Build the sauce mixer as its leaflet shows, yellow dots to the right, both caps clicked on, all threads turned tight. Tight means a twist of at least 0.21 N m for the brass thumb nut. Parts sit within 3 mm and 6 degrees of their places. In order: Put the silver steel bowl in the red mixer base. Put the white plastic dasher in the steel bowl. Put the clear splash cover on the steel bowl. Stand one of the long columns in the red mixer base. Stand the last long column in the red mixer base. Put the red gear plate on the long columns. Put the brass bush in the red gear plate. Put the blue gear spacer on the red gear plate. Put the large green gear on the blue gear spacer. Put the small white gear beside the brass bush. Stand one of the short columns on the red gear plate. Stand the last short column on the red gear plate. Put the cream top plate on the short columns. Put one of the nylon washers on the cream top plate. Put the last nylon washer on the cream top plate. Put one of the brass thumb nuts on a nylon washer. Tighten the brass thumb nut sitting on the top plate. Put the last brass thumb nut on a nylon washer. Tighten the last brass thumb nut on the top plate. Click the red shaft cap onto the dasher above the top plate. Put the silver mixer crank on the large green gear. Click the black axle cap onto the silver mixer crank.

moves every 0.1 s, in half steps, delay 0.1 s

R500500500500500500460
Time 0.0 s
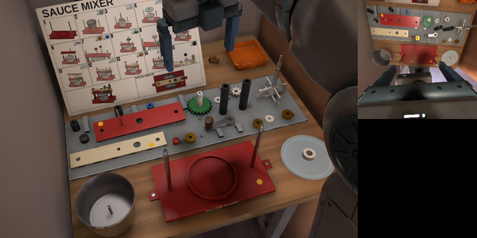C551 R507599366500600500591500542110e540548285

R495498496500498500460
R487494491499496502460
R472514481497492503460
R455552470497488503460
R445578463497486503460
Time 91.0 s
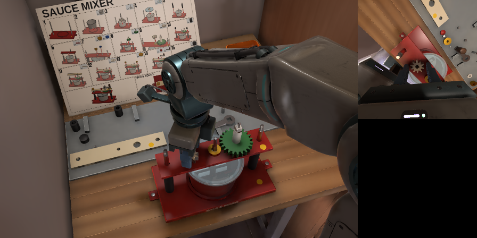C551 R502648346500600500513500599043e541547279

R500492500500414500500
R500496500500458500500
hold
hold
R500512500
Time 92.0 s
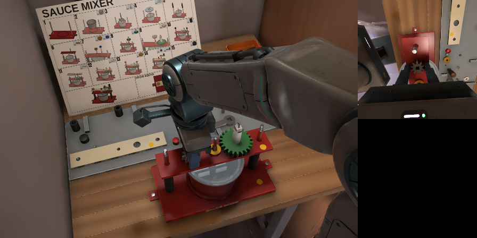C551 R502650346500600500473500596038e540547280

hold
R500500500500500500497
hold
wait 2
R502480501500500500490
R503458503500500500490
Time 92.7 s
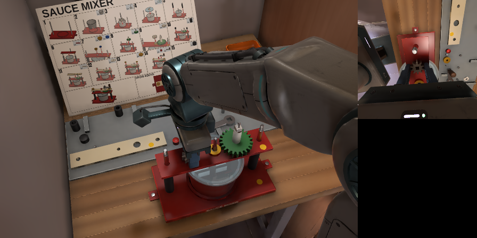C551 R502650346500600500473500596034e540547280

R519438506500500500490
R535430509
R546428513
R550434516
R542456512
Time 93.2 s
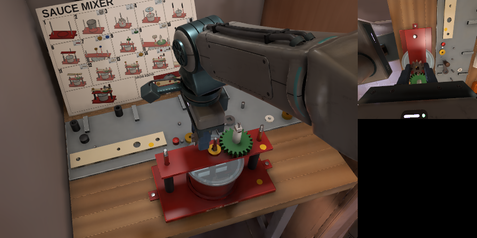C551 R510632348500600500473500596033e547547272

R532476509
hold
R504498501
hold
hold
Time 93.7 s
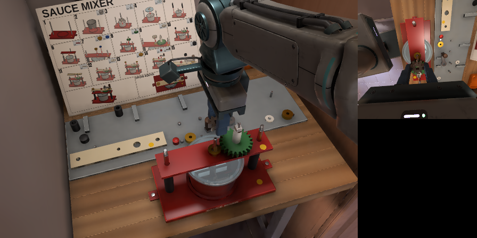C551 R515627350500600500473500596033e548547271

R500520500
R500538500
R499544502
R500540500
R500532500
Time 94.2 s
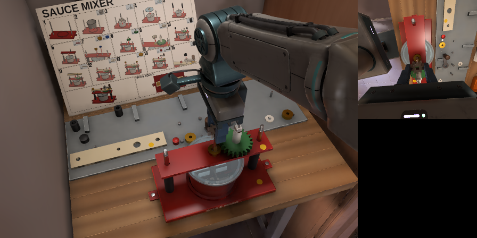C551 R515636350500600500473500596033e546547273

R500526500
R500528500
R500532500
R500526500
R502518501
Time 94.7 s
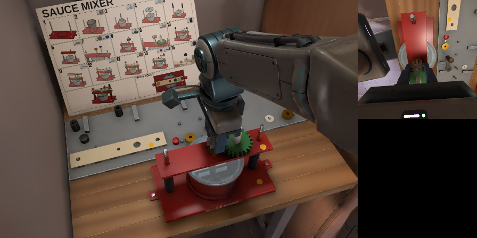C551 R515643350500600500473500596033e544547276

R501514498
R500514500
R500514500
R500514500
R500510500
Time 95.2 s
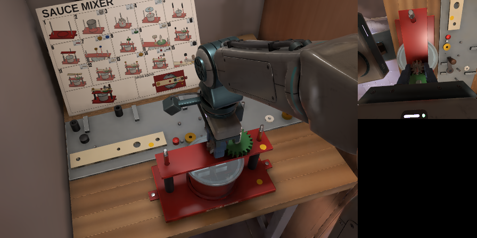C551 R515647350500600500473500596033e543547278

hold
hold
R500502500500502500510
hold
hold
hold
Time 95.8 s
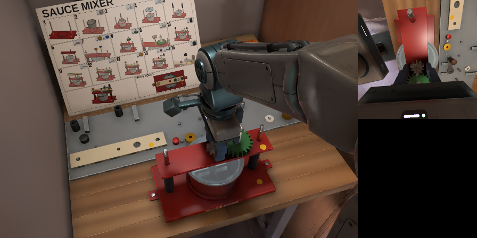C551 R515648350500600500474500597043e543547278

hold
hold
R500472500
R499446502
R484434507
R463440516
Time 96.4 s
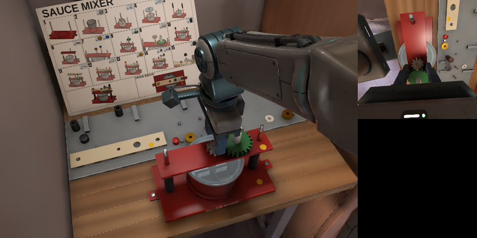C551 R514638350500600500474500597043e545547275

R436470529500498503500
R414504540500498503491
R403526543497500503500
R400532544
R403532543500500503500
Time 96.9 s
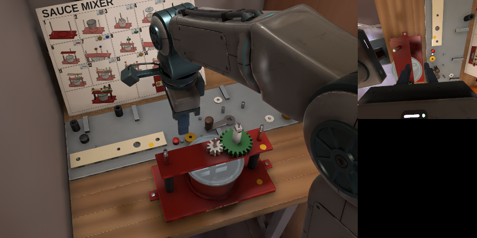C551 R492638361499600499474501596034e533549289

R403534543500500506500
R403536543e434530556
R406536543499500504500
R404536542
R406536543502500504500
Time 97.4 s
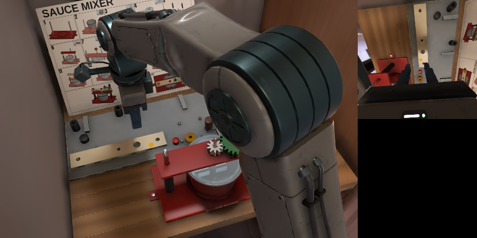C551 R466648372496600498473501596034e515558306

R406538543500500506500
R406538543
R406540543500500503500
R404542542502500504500
R407542542500500506500
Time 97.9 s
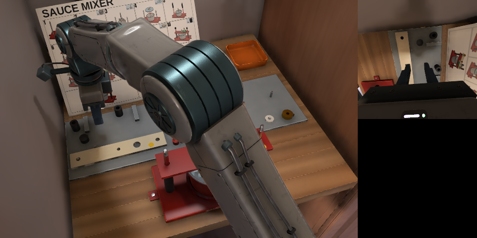C551 R440658384493600498473500596034e498575320

R414542540
R433538532500500503500
R453530521500500503500
R477514512
hold
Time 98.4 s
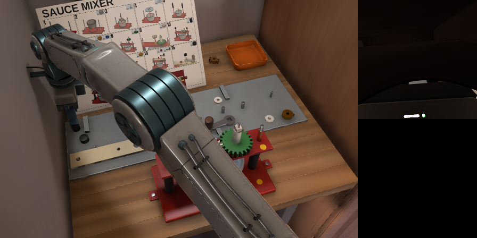C551 R424667391491600497473500596034e488592329

hold
hold
hold
hold
R497524500
R496546499
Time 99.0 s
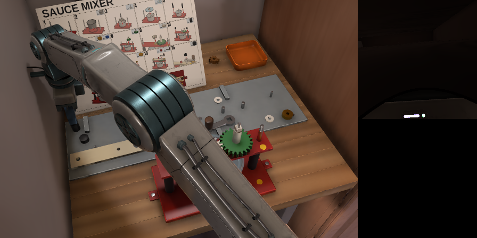C551 R424667392491600498473499596034e487592329

R496548499
R498532499
R500514500
R500504500
hold
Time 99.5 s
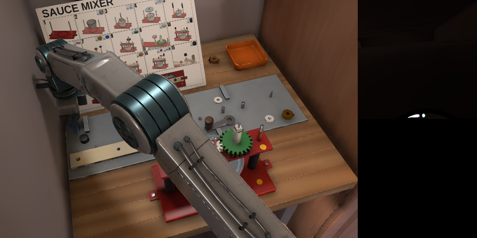C551 R423676391491600498473500596034e486595330

R500500500500500500466
R500500500
hold
hold
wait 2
R505476497
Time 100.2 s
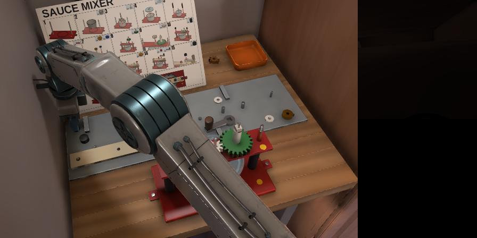C551 R423676391491600498473500596020e486595330

R515450489
R540436471
R564438455e546408450
R578440446
R579442441
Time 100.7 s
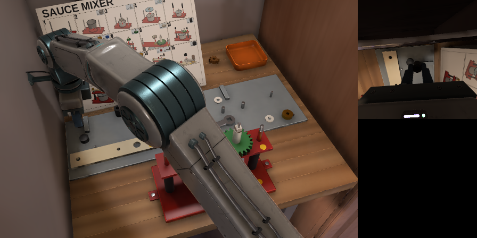C551 R433663384490600498473499596020e496576320

R581444442
R581444442
R581444442
R581446442
R583446442
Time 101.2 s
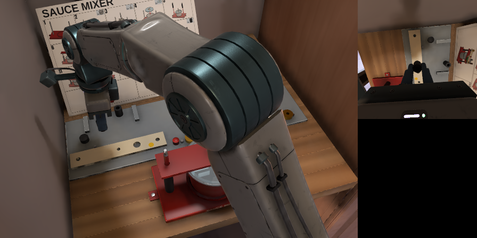C551 R455648368490599498473499596020e515557304

R583448442
R582448441
R581448442
R581450442
R579454444
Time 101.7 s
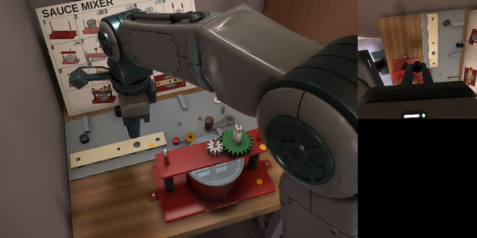C551 R477634352490599498473499596020e535548284

R566466454
R547480466
R524492484
hold
hold
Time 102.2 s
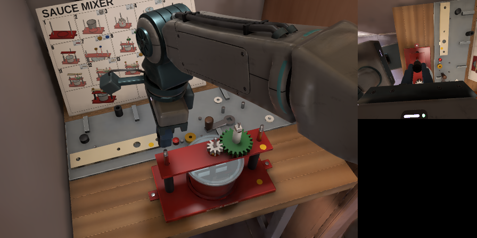C551 R490628343490600498473500596020e544547275

hold
R500518500
R500536500
R500542500
R500536500
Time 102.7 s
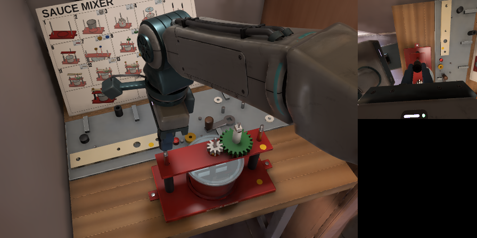C551 R489633343491600498473500596020e543547276

R502536501
R502538501
R500540500
R500538500
R500530500
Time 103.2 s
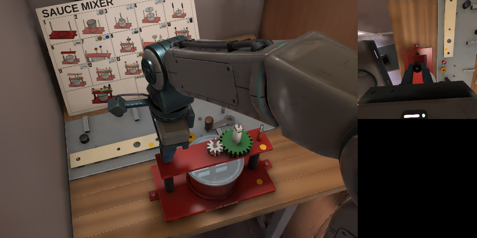C551 R490642343491600498473500596020e540547279

R500518500
R500508500
hold
R500502500
hold
R500502500500500500510
hold
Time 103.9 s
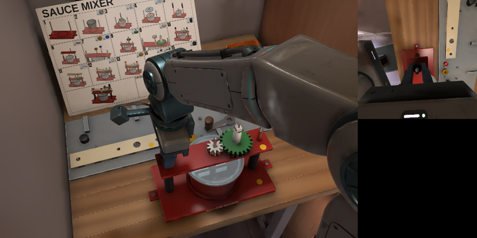C551 R490647343491600498473500596020e539547280

hold
hold
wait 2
R500474500
R500448503
R493434515
